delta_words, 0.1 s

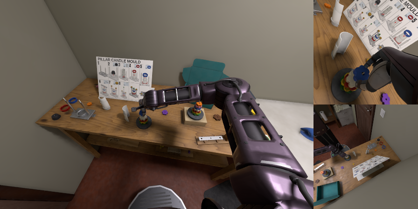R -82 462 384, -11 99 -4, -36 0 93, 19, tips 13 17 104, 13 60 106, 6 38 53, -8 35 47, -18 35 43. Base. Camera 571, 0 72 69, 100 0 0

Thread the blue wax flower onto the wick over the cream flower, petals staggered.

R down 23 close 15t501514497i501486497m500500500r500500500l501499501 B500500500
